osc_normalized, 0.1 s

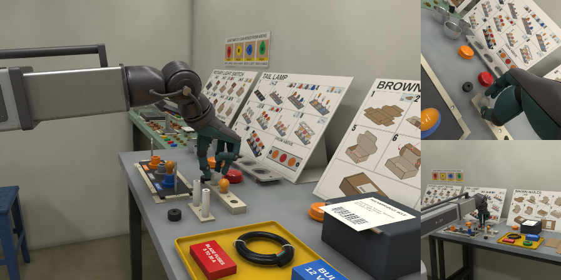R 719 221 51, 1 0 -100, 80 61 1, 24, tips 15 26 122, 23 63 123, 6 68 123, -8 32 79, -18 32 70. Base. Camera 638 -459 282, 10 97 -23, 100 -9 3

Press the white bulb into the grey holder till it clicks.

[0.002, 0.000, -0.007, 0.000, 0.000, 0.000, 0.67, 0.000, 0.013, -0.001, 0.000, 0.000, 0.000, 0.000, -0.009, 0.000, 0.000, 0.000, 0.000, 0.000, 0.000, 0.000, 0.000, 0.000, 0.000]
